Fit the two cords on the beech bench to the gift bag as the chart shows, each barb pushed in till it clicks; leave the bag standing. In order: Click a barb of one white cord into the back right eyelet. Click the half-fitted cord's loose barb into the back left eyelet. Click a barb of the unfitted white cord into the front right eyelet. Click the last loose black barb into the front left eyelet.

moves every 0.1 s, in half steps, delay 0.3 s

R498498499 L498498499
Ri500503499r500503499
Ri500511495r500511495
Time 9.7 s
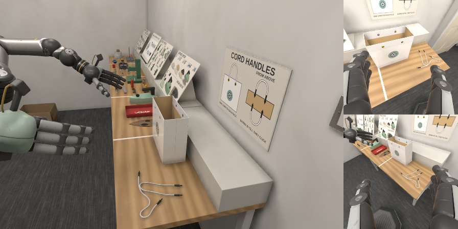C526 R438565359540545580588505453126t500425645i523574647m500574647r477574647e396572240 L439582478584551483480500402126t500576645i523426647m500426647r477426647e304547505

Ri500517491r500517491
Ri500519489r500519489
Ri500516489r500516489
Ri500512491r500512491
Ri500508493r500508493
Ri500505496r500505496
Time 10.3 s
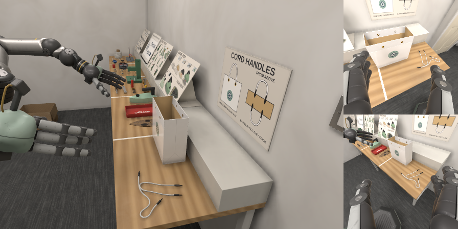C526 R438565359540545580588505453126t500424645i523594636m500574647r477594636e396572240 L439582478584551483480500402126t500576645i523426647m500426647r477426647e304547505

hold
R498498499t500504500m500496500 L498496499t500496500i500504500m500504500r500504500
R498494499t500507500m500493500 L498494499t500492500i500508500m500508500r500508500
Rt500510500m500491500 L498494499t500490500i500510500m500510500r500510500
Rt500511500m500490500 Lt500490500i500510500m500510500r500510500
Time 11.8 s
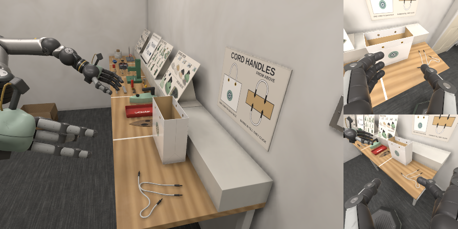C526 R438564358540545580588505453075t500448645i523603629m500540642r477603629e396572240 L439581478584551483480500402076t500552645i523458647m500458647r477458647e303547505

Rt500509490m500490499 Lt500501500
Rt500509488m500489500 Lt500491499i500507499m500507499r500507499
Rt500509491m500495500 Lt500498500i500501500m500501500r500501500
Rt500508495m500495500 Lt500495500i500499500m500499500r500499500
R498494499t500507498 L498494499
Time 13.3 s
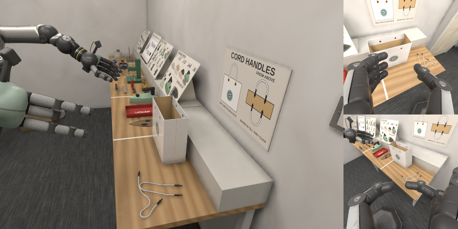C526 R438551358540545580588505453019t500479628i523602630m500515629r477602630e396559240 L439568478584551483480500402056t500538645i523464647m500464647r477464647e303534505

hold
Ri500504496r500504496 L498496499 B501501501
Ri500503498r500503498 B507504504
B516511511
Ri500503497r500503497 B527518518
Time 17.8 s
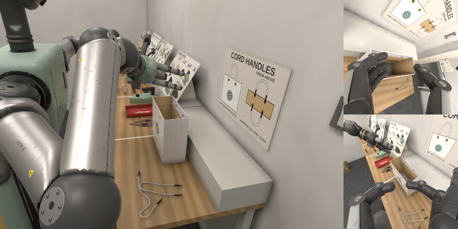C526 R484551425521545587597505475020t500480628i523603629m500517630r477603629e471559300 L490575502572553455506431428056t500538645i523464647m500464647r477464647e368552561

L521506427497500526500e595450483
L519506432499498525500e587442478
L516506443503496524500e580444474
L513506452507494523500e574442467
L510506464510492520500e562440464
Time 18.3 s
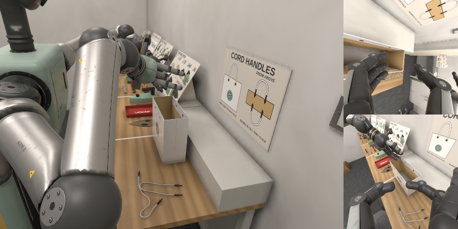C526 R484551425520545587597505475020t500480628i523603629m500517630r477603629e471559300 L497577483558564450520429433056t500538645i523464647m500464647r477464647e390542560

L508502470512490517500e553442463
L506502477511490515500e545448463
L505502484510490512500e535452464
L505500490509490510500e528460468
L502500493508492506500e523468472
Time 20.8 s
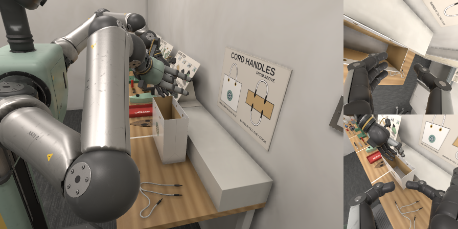C526 R493557425527559576594503465020t500480628i523603629m500517631r477603629e477554306 L502580470544584469548449429056t500538645i523464647m500464647r477464647e415516544

R560558498470538503500e513422555
R553574494480544502500e508438548
R543592491489546504500e507458544
R528604489499544504500e503470530
R515610489508542506500e501478516
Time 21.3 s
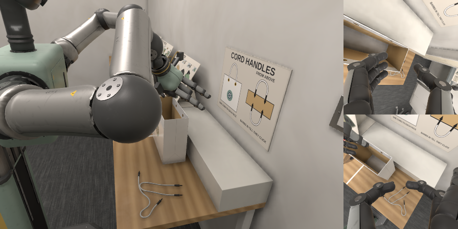C526 R511571424543579543578492438020t500480628i523603629m500517631r477603629e484532322 L502580470544584469548449429056t500538645i523464647m500464647r477464647e415516544

R504612484514540510500e503490516
R494612481513538517500e512516513
R490610476507534523500e520542511
R487610471502530529500e519550509
R481606466498528534500
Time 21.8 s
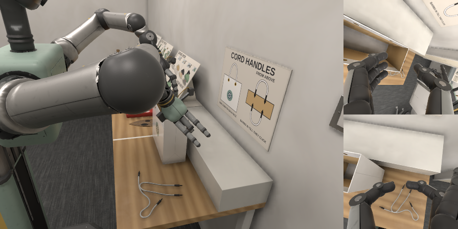C526 R517600420550582527548500412020t500480628i523603629m500517631r477603629e484524329 L502580470544584469548449429056t500538645i523464647m500464647r477464647e415516544

R476598463495526537500
R474594464491524540500
R474592464487524540500
R477584467486522536500
R480574470488518531500
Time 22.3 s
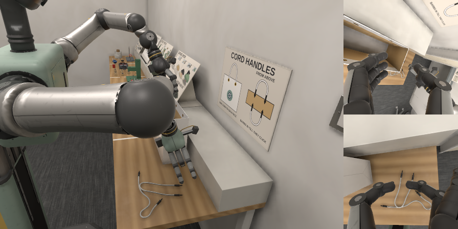C526 R512629411529595514520509402020t500480628i523603629m500517631r477603629e489536331 L502580470544584469548449429056t500538645i523464647m500464647r477464647e415516544

R485552479491514524500
R489534485494510514500
R493516492496504507500
hold
R498498501500500500500
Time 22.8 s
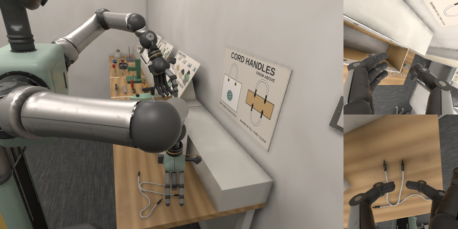C526 R507649404502600501501501400020t500480628i523603629m500517631r477603629e492547336 L502580470544584469548449429056t500538645i523464647m500464647r477464647e415516544

hold
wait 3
R500498500
hold
R498498501
hold
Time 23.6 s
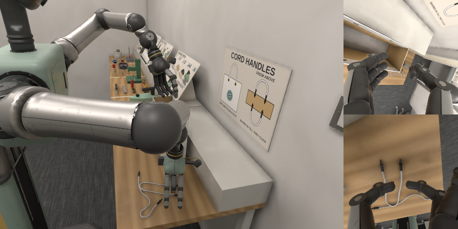C526 R507651403500600500500500400020t500480628i523603629m500517631r477603629e493548337 L502580470544584469548449429056t500538645i523464647m500464647r477464647e415516544

hold
R499516498
R501532498e504514511
R503542497
R503544495
R501538496
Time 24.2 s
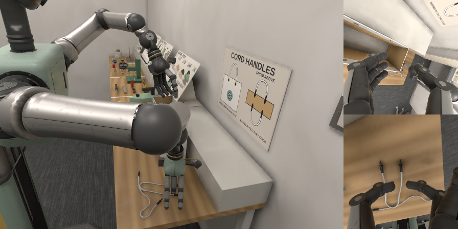C526 R507653403500600500500500400020t500480628i523603629m500517631r477603629e493549337 L502580470544584469548449429056t500538645i523464647m500464647r477464647e415516544

R499530498
R499520498
R498514499499500498500
hold
Rt500500501
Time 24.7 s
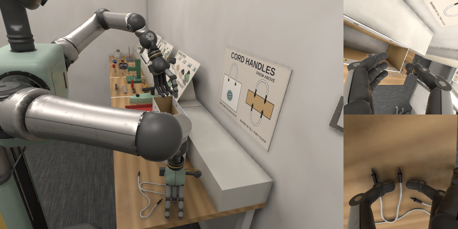C526 R508663402500600500500500400020t500480628i523603629m500517631r477603629e493555339 L502580470544584469548449429056t500538645i523464647m500464647r477464647e415516544

hold
hold
Rt500500502m500501502
Rt500501501m500499501
Rt500504501m500496501
hold
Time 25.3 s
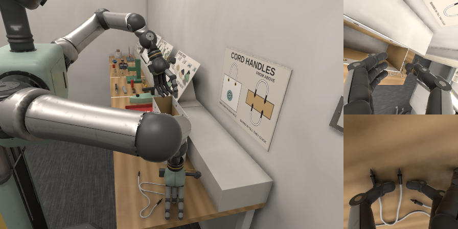C526 R508664402501600500500500400019t500481628i523603629m500518630r477603629e494555340 L502580470544584469548449429056t500538645i523464647m500464647r477464647e415516544

Rt500504501m500496501
Rt500503501m500496501
Rt500503501m500496501
Rt500503501m500496501
Rt500503500m500496500
Rt500503500m500495500
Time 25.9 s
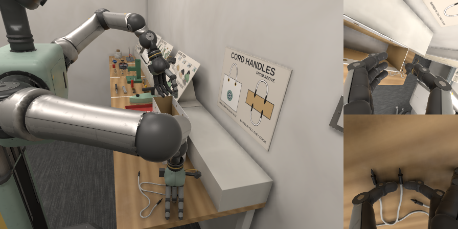C526 R508664403501600500500500400010t500485629i523603629m500513630r477603629e494555340 L502580470544584469548449429056t500538645i523464647m500464647r477464647e415516544

Rt500503500
Rt500503501m500499501
Rt500501500i500499501m500498500r500499501
Rt500502499i500495504m500495498r500495504
Rt500504498i500494505m500492496r500494505
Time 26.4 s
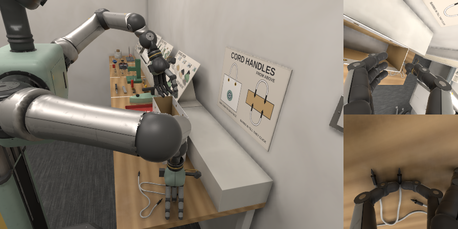C526 R508664403501600500500500400002t500488628i523603629m500508630r477603629e494555340 L502580470544584469548449429056t500538645i523464647m500464647r477464647e415516544

Rt500504498i500494505r500494505
Ri500494505r500494505
Ri500494505r500494505
hold
hold
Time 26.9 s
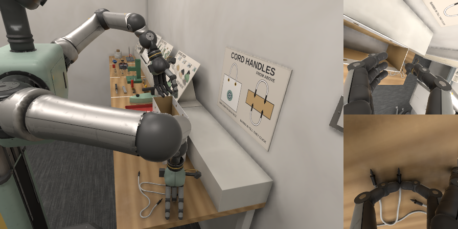C526 R508664402501600499500499400000t500489628i523600632m500507630r477600631e494555340 L502580470544584469548449429056t500538645i523464647m500464647r477464647e415516544

R498494499t500508495i500494505m500486491r500494505
R498482499t500514491m500478484
R498474501t500517489i500494505m500475480r500494505
R498472501t500514491i500494504m500479484r500494505
R498472501t500511494i500494504m500483489r500493505
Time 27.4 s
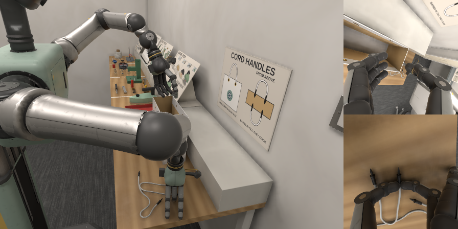C526 R508663402501600499500499400000t500489628i523596635m500506630r477597634e494555340 L502580470544584469548449429056t500538645i523464647m500464647r477464647e415516544

R498476501t500508496i500495503m500487492r500495503
R498486499i500495503
Rm500486491r500499500
Ri500497502r500503498
R500498500i500498501
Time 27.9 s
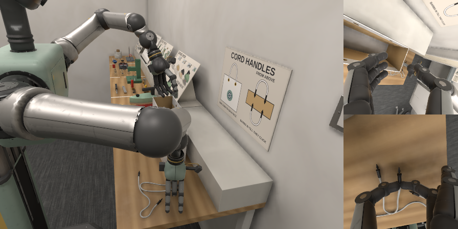C526 R508656402501600500500500400000t500490629i523587641m500506631r477585642e493551338 L502580470544584469548449429056t500538645i523464647m500464647r477464647e415516544

R500494500500502500500
R500476500501512498500
R502454499505524494500i500499500
R506434498506536492500
R508418498508544491500i500498501e487462472
R508410500510548491500t500509494i500497501m500485490e485444477
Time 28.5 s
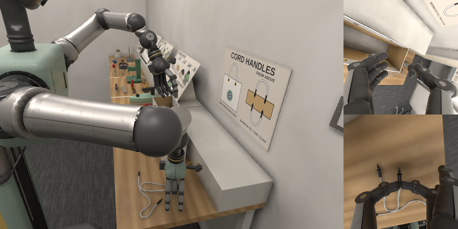C526 R508654403501600500496500400000t500490629i523583643m500506631r477585643e493550337 L502580470544584469548449429056t500538645i523464647m500464647r477464647e415516544

R510408499512550490500t500511493m500482488e482436481
R511408501512550492500t500513491i500497501m500480485e478430484
R508410500512548492500t500515490i500498501m500478483e478442484
R508410500513548494500t500516488m500475480e476444484
R511412501515548493500t500518487m500473477e473442487
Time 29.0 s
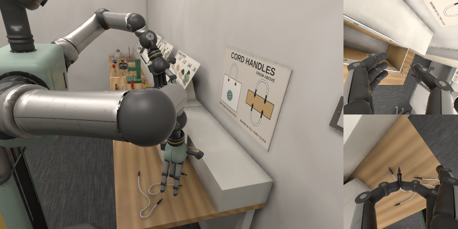C526 R511633403511599506458510410000t500490629i523580644m500506631r477585643e489538330 L502579470544584469548449429056t500538645i523464647m500464647r477464647e415516544

R511410503517548493500e473450485
R511408503517548493500e469448488
R513406502517548495500e472452490
R513408502520548496500e469452493
R514410504520546496500e467452495
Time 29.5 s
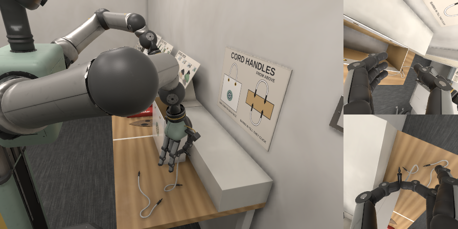C526 R514609403522597512424525440000t500490629i523578645m500506631r477585643e481522324 L502580470544584469548449429056t500538645i523464647m500464647r477464647e415516544

R514410506519546494500e473460500
R516408505521546494500e473460500
R516410505522544495500e470458503
R517408507524544497500e472464504
R517408507526544496500e476470505
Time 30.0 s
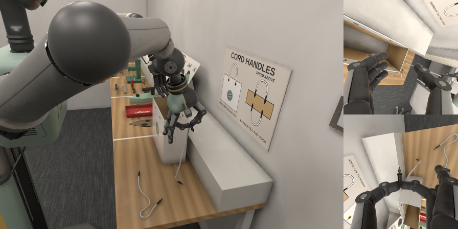C526 R519584404533593517408536485000t500490629i523578645m500506631r477585643e472509322 L502580470544584469548449429056t500538645i523464647m500464647r477464647e415516544

R516410505526544496500e473464506
R518416505527544498500e476468510
R523428506528540504500e488484508
R527438506531540507500e498494507
R531454505531538513500
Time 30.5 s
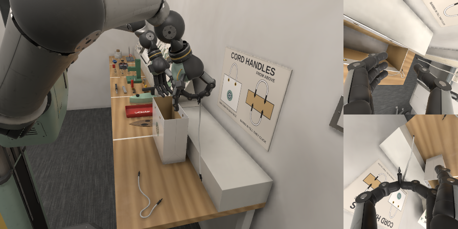C526 R525559406545587521413537532000t500490629i523578645m500506631r477585642e464499322 L502580470544584469548449429056t500538645i523464647m500464647r477464647e415516544

R532466503532536517500
R534478502531534520500
R537486503530532522500
R539494503529532527500
R540498502530532529500
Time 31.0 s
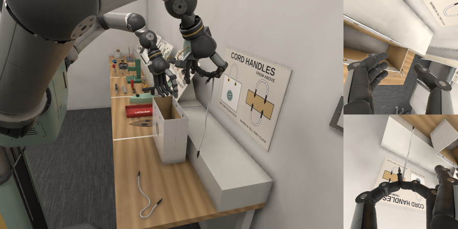C526 R533544408546584528430515569000t500490629i523578645m500506631r477585642e463497324 L502580470544584469548449429056t500538645i523464647m500464647r477464647e415516544

R540500502528530529500
R537502503526528530500
R530502503522524525500t500516488i500499500m500475479
R520500502515516516500t500515490m500477482
R508498500507508508500t500513491m500479485
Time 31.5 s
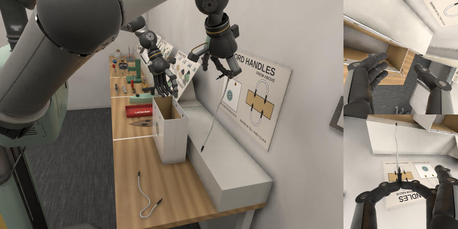C526 R544543409534585539455479587000t500490629i523578645m500506631r477585642e470502327 L502580470544584469548449429056t500538645i523464647m500464647r477464647e415516544

Rt500510494i500498501m500484490r500502499
Rt500509495i500499501m500486491
Rr500502498
Ri500501500r500502499
R498498501t500509494i500501499m500485490r500501499
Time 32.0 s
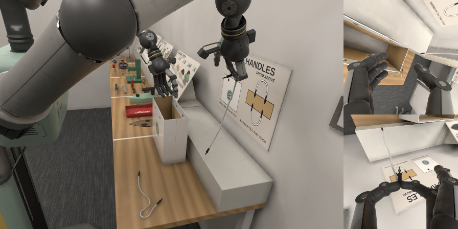C526 R549543410528585545471463588000t500490629i523576645m500506631r477586642e473504330 L502580470544584469548449429056t500538645i523464647m500464647r477464647e415516544

Rr500498501
Rr500498501
Rr500497501
Ri500501500r500497501
Rr500497502
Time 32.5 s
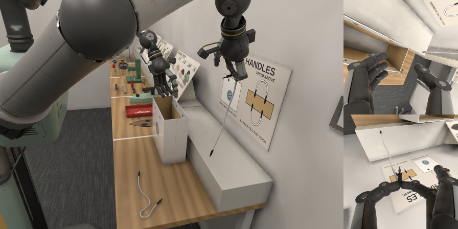C526 R549543410528585545470463588000t500490629i523576646m500506631r477587641e474504331 L502580470544584469548449429056t500538645i523464647m500464647r477464647e415516544

Rr500495502
Rr500496502
Rr500498501
Rr500498501
hold
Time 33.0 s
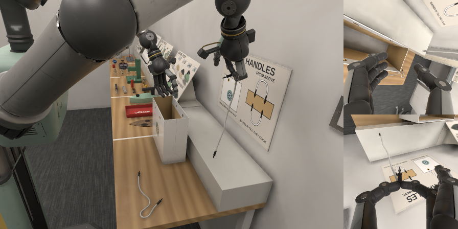C526 R549543410528585545470463588000t500490629i523578645m500506631r477582644e474504331 L502580470544584469548449429056t500538645i523464647m500464647r477464647e415516544

Rr500499500
Rr500499500
hold
hold
hold
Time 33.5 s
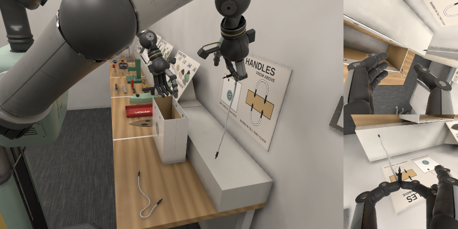C526 R549543410528585545470463588000t500490629i523578645m500506631r477578645e474504331 L502580470544584469548449429056t500538645i523464647m500464647r477464647e415516544

hold
hold
hold
hold
hold
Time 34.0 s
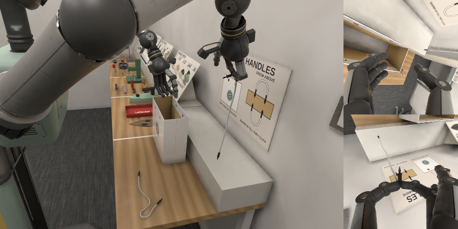C526 R549543410528585545470463588000t500490629i523578645m500506631r477577645e473504331 L502580470544584469548449429056t500538645i523464647m500464647r477464647e415516544

hold
hold
hold
hold
hold
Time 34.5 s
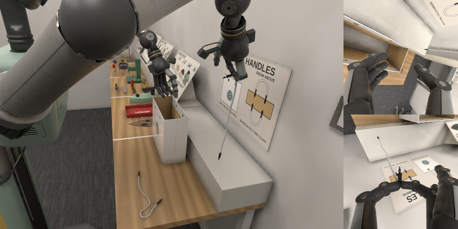C526 R549543410528585545470463588000t500490629i523578645m500506631r477577645e474504331 L502580470544584469548449429056t500538645i523464647m500464647r477464647e415516544

hold
hold
hold
hold
hold
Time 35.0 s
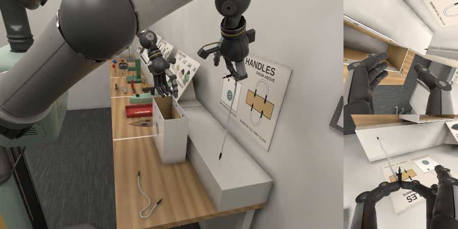C526 R549543410528585545470463588000t500490629i523578645m500506631r477577645e474504331 L502580470544584469548449429056t500538645i523464647m500464647r477464647e415516544

hold
R495516506503500503500 L500516500506504498500
R493534512506498506500 L504536501511508496500
R495544516509496508500e515526493 L508546500513508496500
R495546518509496510500e515526493 L509548501513510494500
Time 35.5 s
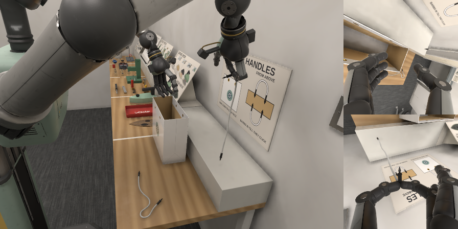C526 R549545411527585546471462588000t500490629i523578645m500506631r477577645e474505330 L502581470544585470547450427056t500538645i523464647m500464647r477464647e416516543

R492544521509496510500 L507548502513510494500
R489544526509496508500 L505548503513510494500
R489540539509496508500 L504544501511510496500
R486536550509496510500 L505540503511508496500
R483532560511496509500 L505538503510506497500e520506490
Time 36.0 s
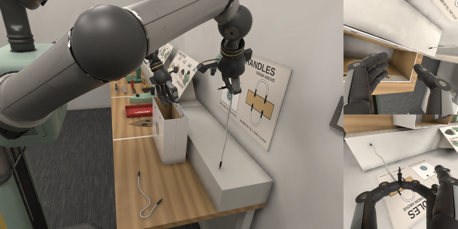C526 R547557416518583553471453584000t500490629i523578645m500506631r477577645e478512328 L505594471545586476538457418056t500538645i523464647m500464647r477464647e421519542

R482530564511496509500 L503536503510508497500e518506490
R482530564509496510500t500510493m500484489 L503534503510508497500e517510493
R482532564509496508500t500509494m500485490 L504534501508506498500e519512492
R484536563508496506500 L504532501508506498500
R484542563508498506500 L502526501508506498500
